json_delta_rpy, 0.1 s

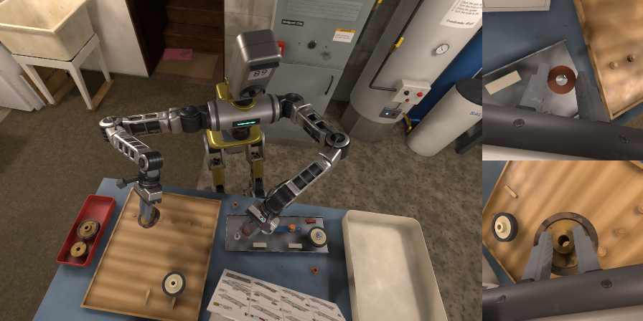R 388 -434 159, 49 -31 -81, -81 -51 -30, 25. L 513 -89 122, 16 -57 -81, -77 -59 26, 33. Base. Camera 776 -221 1014, -53 17 -83, 23 97 5

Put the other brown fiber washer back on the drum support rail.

{"right": {"position": {"x": -10.3, "y": -21.8, "z": -4.0}, "rotation": {"roll": -2.9, "pitch": 1.3, "yaw": -1.3}, "grip": 0.15}, "left": {"position": {"x": -3.2, "y": -7.0, "z": -5.3}, "rotation": {"roll": 3.5, "pitch": -1.6, "yaw": -1.4}, "grip": 0.18}}
